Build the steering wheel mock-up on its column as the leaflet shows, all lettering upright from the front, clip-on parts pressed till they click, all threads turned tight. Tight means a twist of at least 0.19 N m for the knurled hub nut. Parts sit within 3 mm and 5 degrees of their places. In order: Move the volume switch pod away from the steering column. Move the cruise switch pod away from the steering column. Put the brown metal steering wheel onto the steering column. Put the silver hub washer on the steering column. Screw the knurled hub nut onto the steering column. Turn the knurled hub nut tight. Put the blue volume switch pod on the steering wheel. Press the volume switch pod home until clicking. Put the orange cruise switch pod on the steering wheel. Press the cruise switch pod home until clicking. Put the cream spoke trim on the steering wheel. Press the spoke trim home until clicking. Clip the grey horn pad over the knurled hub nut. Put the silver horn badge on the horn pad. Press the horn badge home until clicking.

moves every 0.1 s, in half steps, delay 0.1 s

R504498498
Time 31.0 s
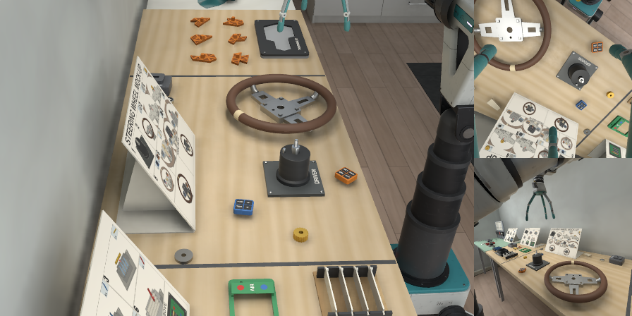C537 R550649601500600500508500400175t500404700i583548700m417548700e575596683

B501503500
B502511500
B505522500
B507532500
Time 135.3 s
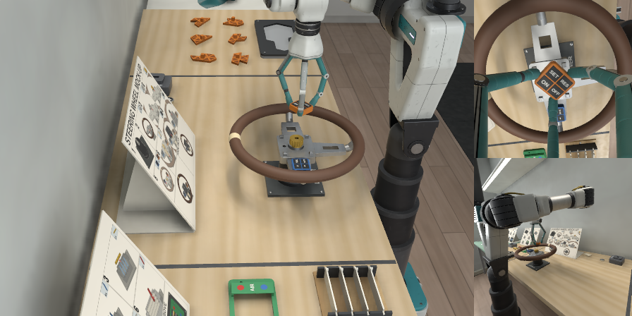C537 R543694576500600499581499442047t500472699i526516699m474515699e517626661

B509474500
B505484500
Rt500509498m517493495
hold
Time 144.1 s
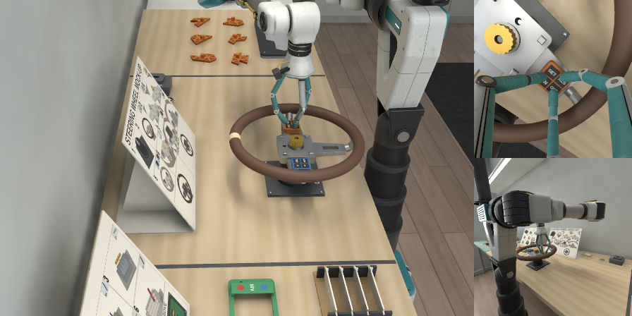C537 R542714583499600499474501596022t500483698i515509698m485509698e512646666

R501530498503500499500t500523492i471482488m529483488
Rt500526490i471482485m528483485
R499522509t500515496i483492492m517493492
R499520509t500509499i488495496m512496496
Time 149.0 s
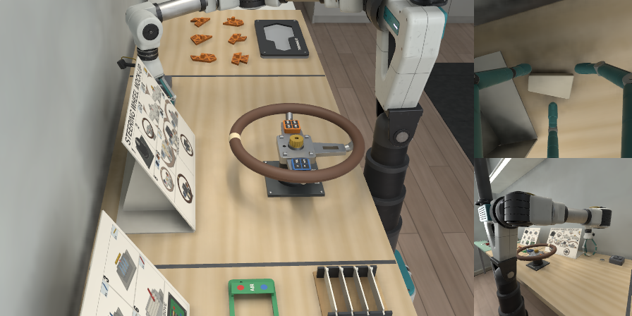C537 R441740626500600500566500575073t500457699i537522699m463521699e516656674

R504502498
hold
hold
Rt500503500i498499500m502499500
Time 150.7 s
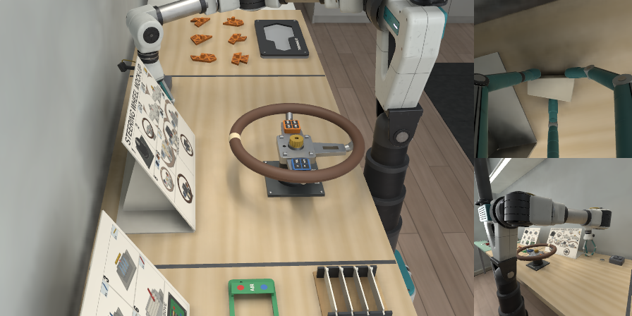C537 R441741626499600500566500575045t500472699i524513698m473516699e516656674

hold
R501494498
hold
hold
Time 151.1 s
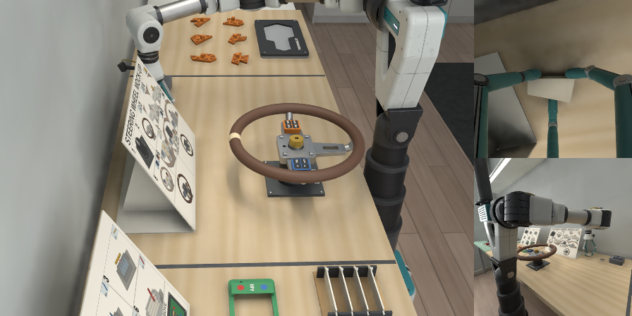C537 R441741626499600500566500575045t500473699i524514698m472516699e516656674

R504496498
hold
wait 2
R504474500
R507448500t500502500i495502500m509494498
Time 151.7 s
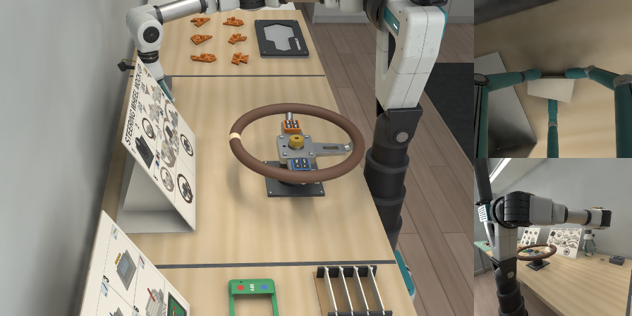C537 R441741626499600500566500575045t500473699i524514698m472516699e516656674

R511414502
R514390504
R516374505t500504499i495497499m510495498
R517368503
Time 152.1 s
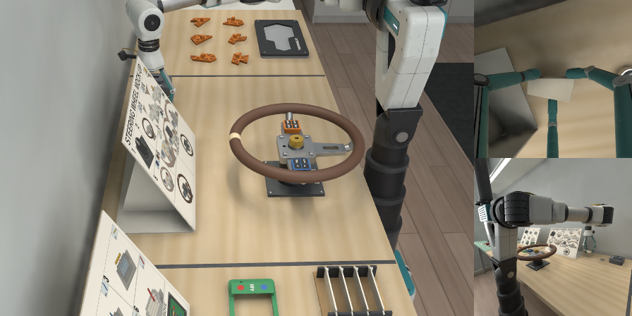C537 R442728626499600500566501575046t500472699i524514699m472516699e517649678

R517366503501500498500
R520364502
R523364500501498498500
R533366496501492498500
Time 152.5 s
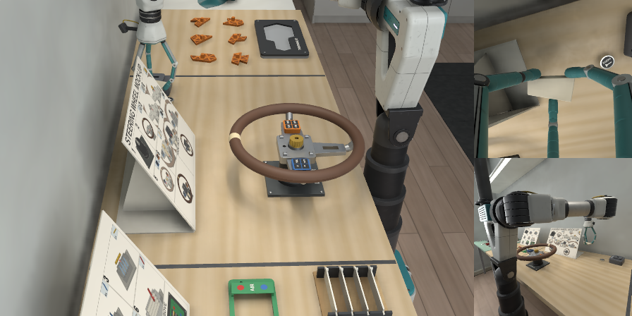C537 R445706627499600500566500575045t500473699i525513699m472516699e517639680

R550372485501484498500t500503499i494500498m508494498
R572382472500474500500
R596410454500462500500e518462524
R617440441501452498500
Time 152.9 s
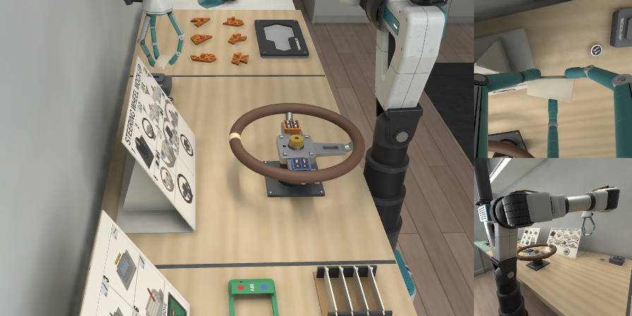C537 R453686625499600500558501581045t500473699i524513698m472516699e520631683

R632476428501442498500
R638502420501438498500
R640522417501436498500
R641530415499436497500i494501500m509494498
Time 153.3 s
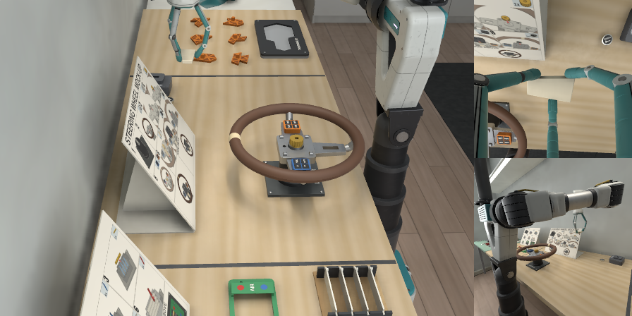C537 R473682613499600500530500595045t500473699i524513698m472516699e521631685

R641534415499434497500
R643534416499434497500
R643534416499434497500i495498499m510495498e484512472
R643532416499434497500e477514459
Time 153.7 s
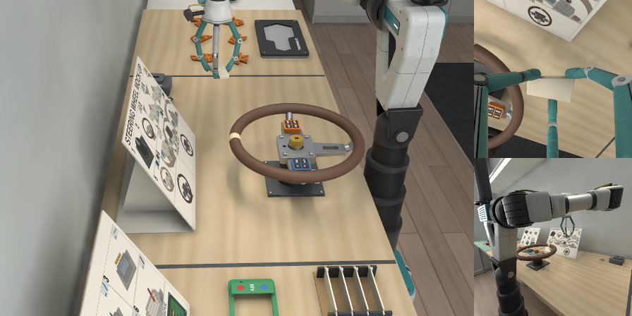C537 R496688600499600500493500600045t500473698i524513699m472515700e519633682

R641534415501436498500e472514449
R643536416501436498500e467516433
R640534417501436498500
R643534416499434497500
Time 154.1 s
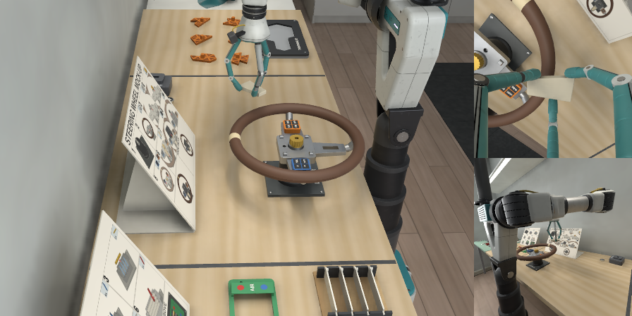C537 R519694587499600501458499591045t500473698i524513699m472516700e514635671

R642534418499434497500
R640534417499434497500
R640534417499434497500
R640534417500436500500i494500499m508494498
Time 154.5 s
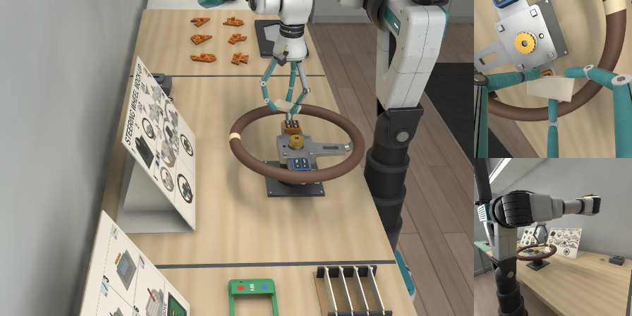C537 R541700573499600500428499569045t500473698i524513699m472516700e508638651

R632538424500440500500
R615542432498448499500
R583548453499462497500
R547548474
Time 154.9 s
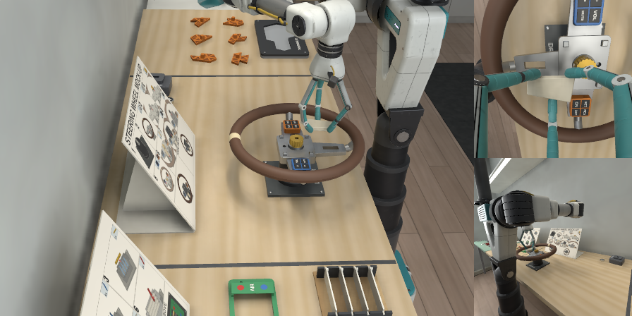C537 R562706561499600501409499542045t500473698i524513699m472515700e507641628

R520540489
R507526495
hold
R503504499
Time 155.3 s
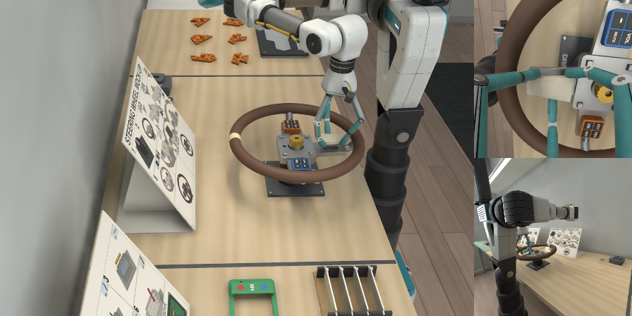C537 R566713559500600500407500536045t500473698i524513699m472515700e507645625

hold
hold
hold
hold
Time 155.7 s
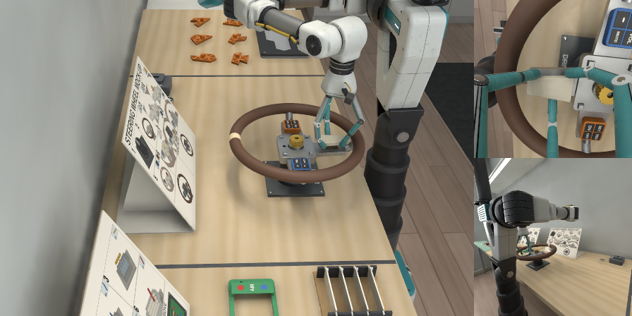C537 R566713559500600500407500536045t500473698i524513699m472515700e507645626

hold
hold
R502500497
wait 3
R502506497i494501499m509494498
R500512496
R500518496
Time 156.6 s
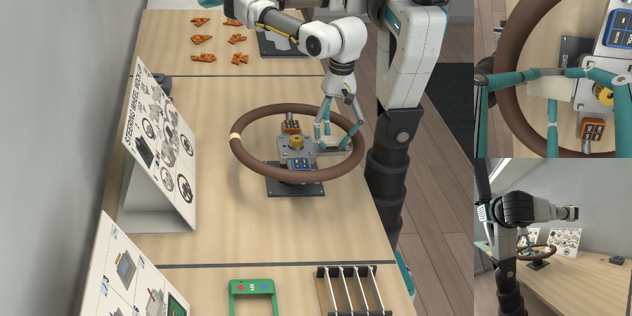C537 R565714559500600500407500536045t500473698i524513699m472515700e508645625

R501518498i496497499m510495498
R503514499
hold
Ri495499499
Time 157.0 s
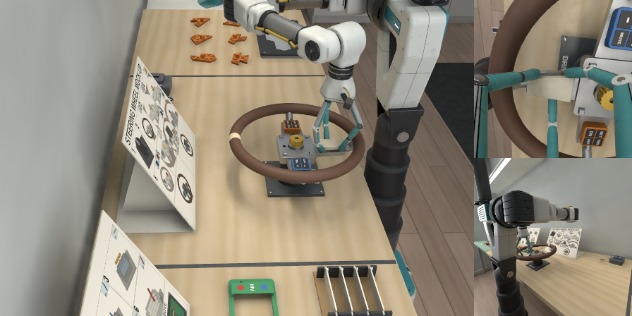C537 R565717559500600500407500536045t500473698i524512699m472516700e508647626

hold
hold
Rt500502500i497500499m505497499
Rt500499500i500499500m500500501
Ri501500500m499500500
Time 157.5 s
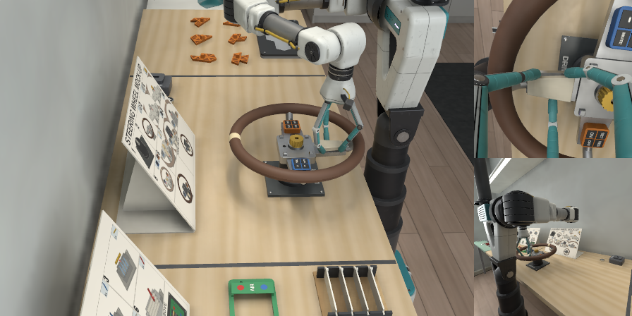C537 R565717559500600500407500536045t500472699i524512699m472516700e508647626

Rt500498500i502501500m499501500
Rt500498500i502502500m499501499
Rt500497500i503502500m498501500
Rt500495500i505504500m497502499
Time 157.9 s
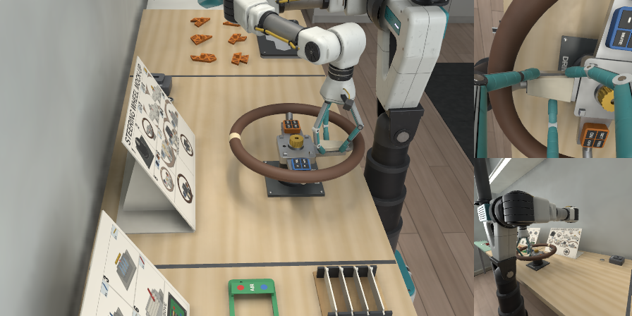C537 R565717559500600500407500536050t500470699i526513699m470517700e508647626

Rt500495501m499501500
Ri503503501
hold
R503492499
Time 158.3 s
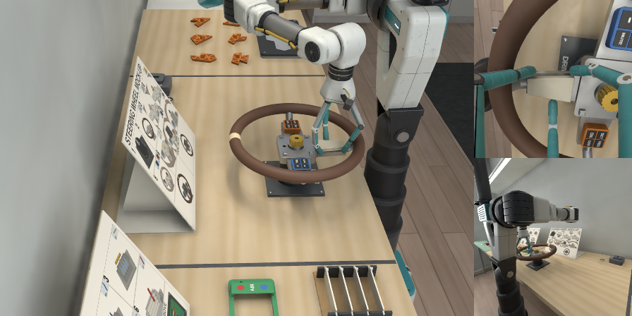C537 R565717559500600500407500536059t500464700i531517700m468518700e508647626

R502482501
R501476505
R502478513m501500500
R503486515
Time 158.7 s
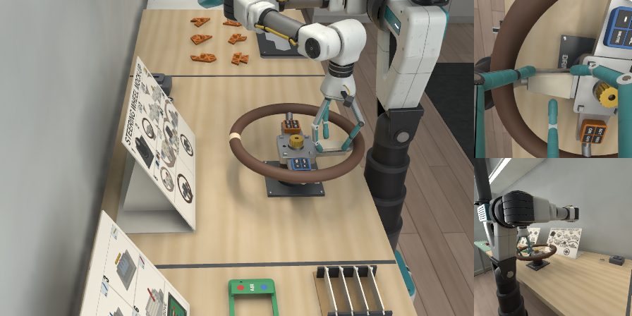C537 R565714560500600500407500536059t500464700i531518700m468518700e507645626

hold
hold
hold
R501498498
hold
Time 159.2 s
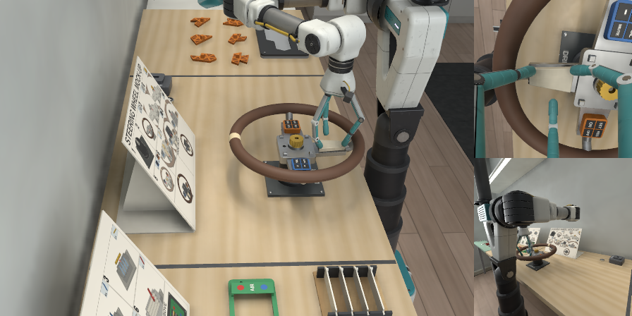C537 R565713561500600500407500536059t500464700i531518700m469518700e507645628

Rt500503500i497499500m502498500
Rt500509500i492496500m507495500
Rt500512500i489494500m510494500
Rt500512500i489494500m511494500
Rt500512500i489494500m511494500
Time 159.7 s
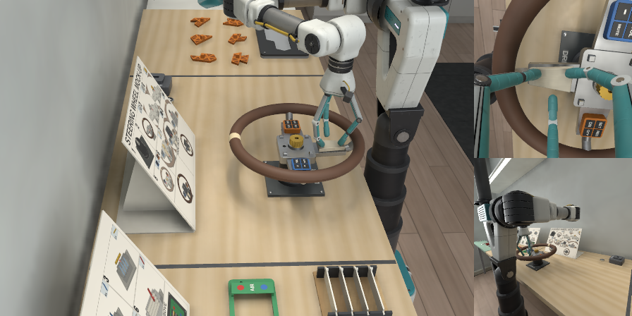C537 R565713561500600500407500536034t500477700i520512700m479512700e507645628

Rt500504499i494497498m505497499
Rt500516494i479488491m520488492
Rt500502500i498499500m503498500
Rt500509498i490494497m511494496
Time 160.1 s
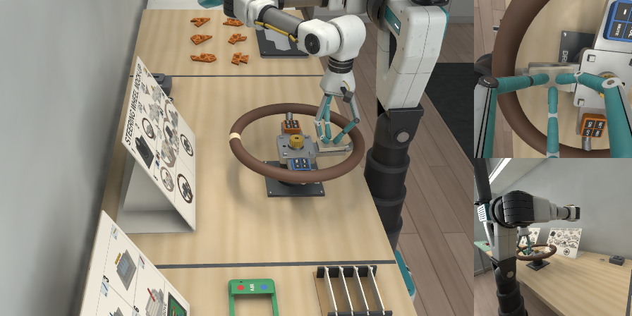C537 R565713561500600500407500536002t500491696i505503695m494503696e507645628

Rt500494503i507504504m494504503
Rt500496502m495503503
R502506497i507504503
R501514498
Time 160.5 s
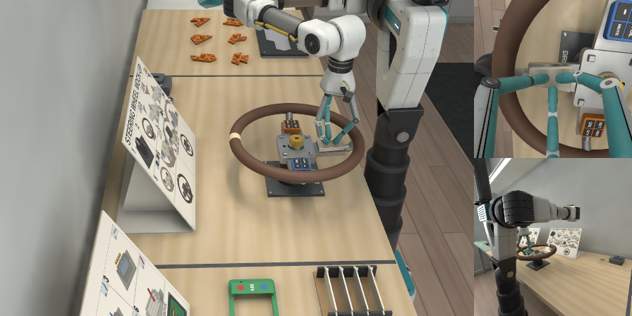C537 R565714561500600500407500536014t500486699i512506699m488507700e507645628

R501520498
R503524499
R503530499m499501500
R501534498
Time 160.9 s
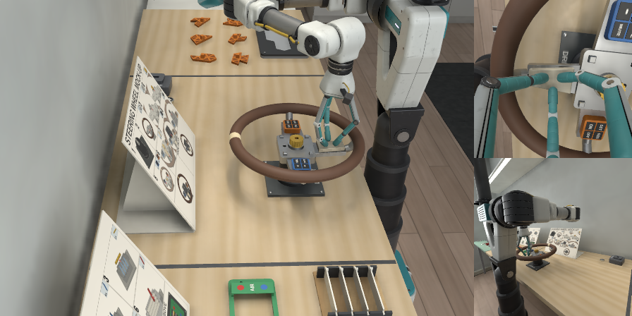C537 R565715561500600500407500536015t500486699i512507699m488507699e507646628

R501534498t500499501
Rt500504499i494496499m506496499
R501534498502500501500t500514495i482489493m518489493
Rt500525490i469481485m531481485
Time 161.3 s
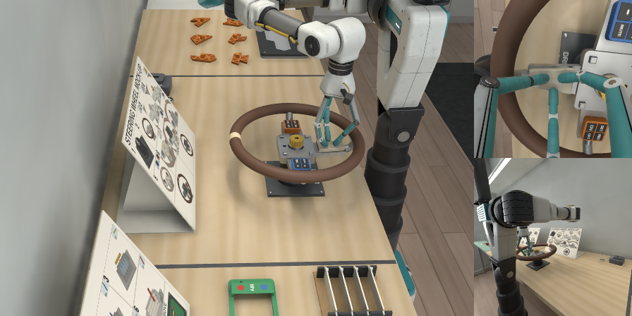C537 R566715561500600499407501536008t500488697i508506696m492505696e507646628

Rt500533485i461477477m538477477
Rt500525490i469483483m531484483
R492516502t500518494i476487488m524488488
R495502501t500488504i505504502m495505502
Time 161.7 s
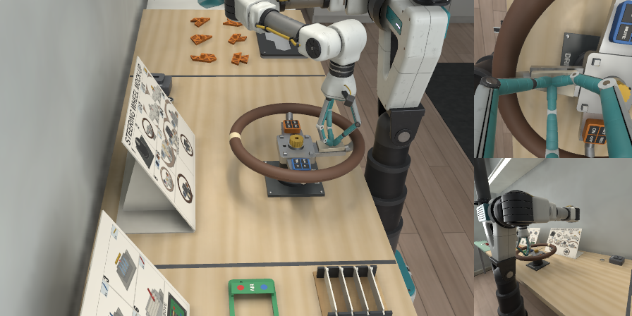C537 R566716561501600500407501536000t500494694i503500694m496500694e507647628

R491484504t500457507i540525507m460525507
R489464507t500445506i552531506m449532506
R482440515t500443501i552531501m449530501
R472414525t500474498i527516497m478513498
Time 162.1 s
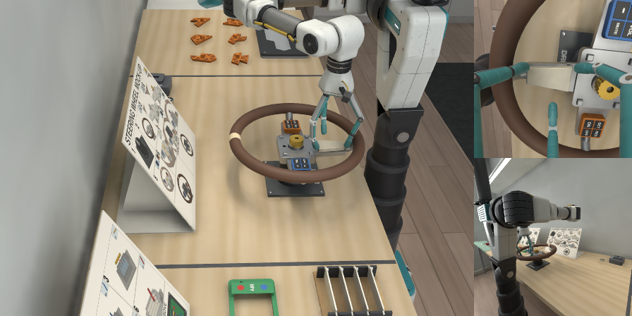C537 R564711562500600500407500536108t500441700i553530700m447531700e507644630

R454404543500504500500t500488498i505503499m495503499
R435410562500508500500t500501500i496498501m503498501
R416434581500512500500t500505501i495497501
R402464594500514500500t500505501
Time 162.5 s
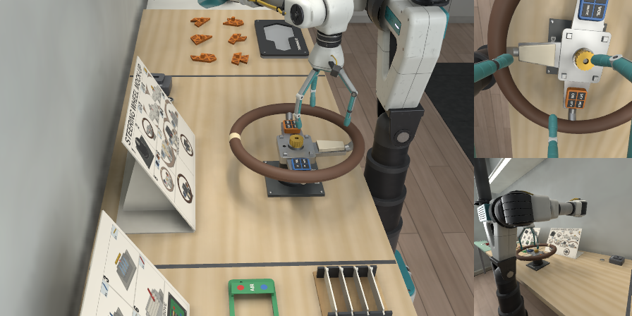C537 R554697571500600500408500540122t500431699i558533699m443533700e507637646

R394490603502516501500
R391510605502518501500
R388520606502520501500t500501500e560520657
R388524606502520501500e567518647
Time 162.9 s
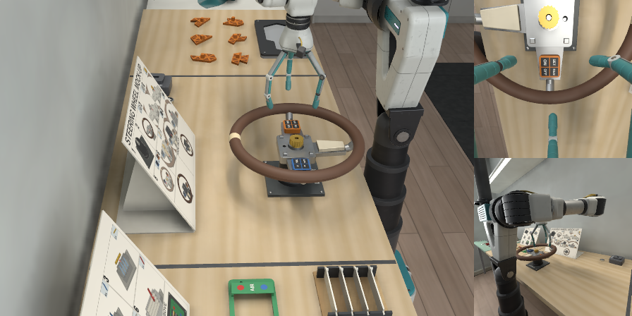C537 R536697588500600499412501548119t500434700i557533699m443533700e514640673

R387526608502520501500
R389526609502520501500
R389526609502520501500
R389526609501520503500
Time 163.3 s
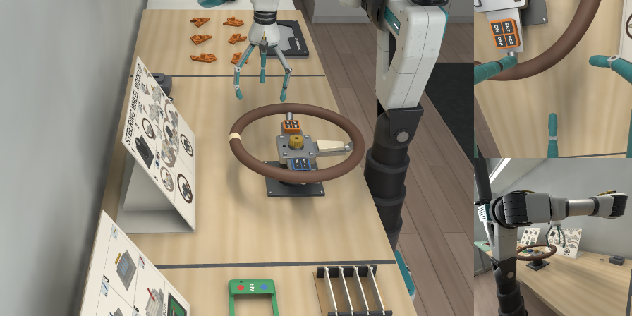C537 R517702606501600500418501558118t500435700i557533699m443533700e526642693

R389524609501520503500
R389524609501520503500
R387524608502520501500
R387524608502520501500
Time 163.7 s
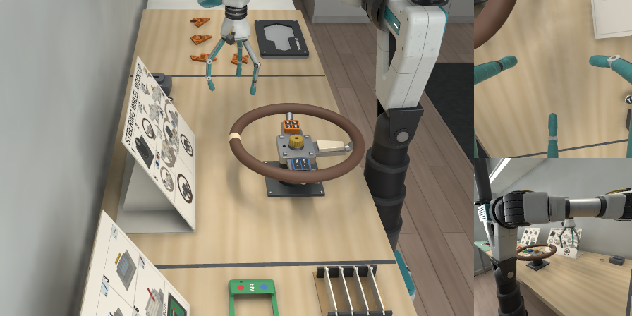C537 R498706624500600499426501567118t500435700i557533699m443533700e535645704

R387526608502520501500
R388526611501520503500e523502520
R388524611501520503500e514498512
R389524609501520503500
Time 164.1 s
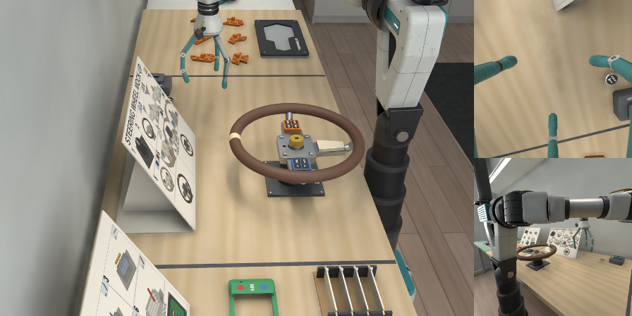C537 R479711642501600500434501575118t500435700i557533699m443533700e539645707

R389524609501520503500
R389524609501520503500
R389524609502520504500
R387524608502520504500
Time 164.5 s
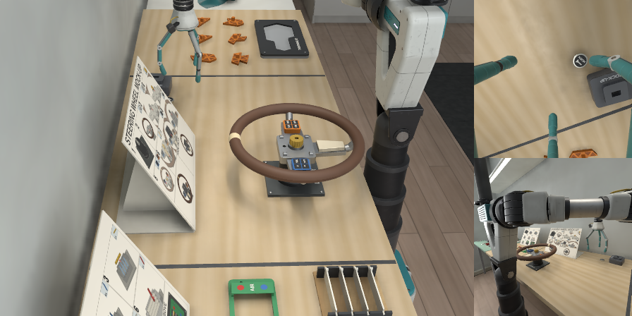C537 R460715660501600499442501582118t500435700i557533699m443533700e537646706

R392522604501520503500
R396522600502518501500
R413518584502516501500
R434512563502512504500
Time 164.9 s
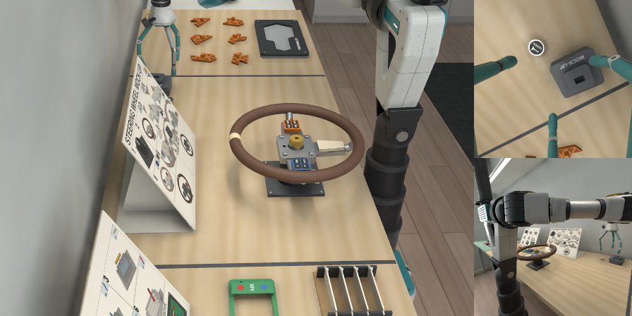C537 R443719677501600499451501587118t500435700i557533699m443533700e530647698

R458506541502508504500
R479500520
hold
hold
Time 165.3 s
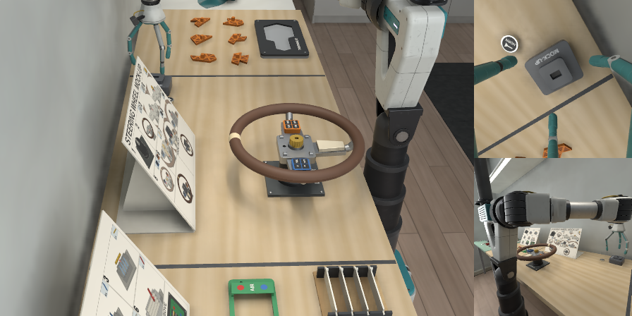C537 R437720682500600500454500589118t500435700i557533699m443533700e527647694

hold
hold
hold
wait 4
R504514500
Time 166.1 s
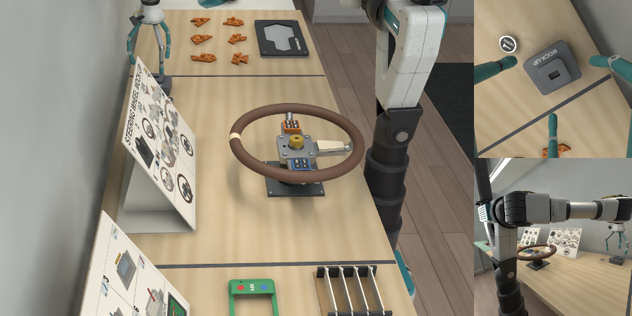C537 R437720682500600500454500589118t500435700i557533699m443533700e527647694

R504534500
R506552501
R504560500
R504560500
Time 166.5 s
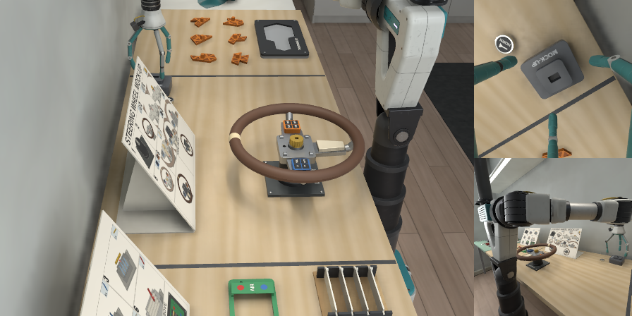C537 R437728683500600500454500589118t500435700i557533699m443533700e527650694

R505554499
R505546499
R505538499
R503524499
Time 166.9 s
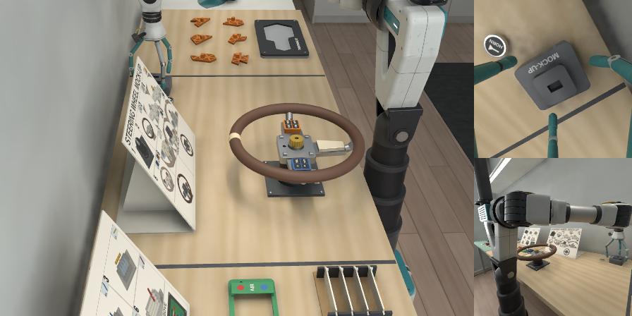C537 R438736683500600500454500589118t500435700i557533699m443533700e527654693

R503512499
hold
R504498498
hold
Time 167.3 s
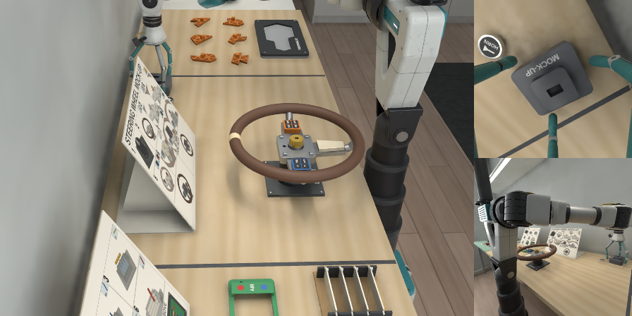C537 R437738683500600500454500589118t500435700i557533699m443533700e527655693

hold
Rt500505500i495497500m504498500
Rt500511500i490494500m509495500
Rt500512500i489494500m510495500
Rt500512500i489494500m510494500
Rt500501500i498499500m501499500
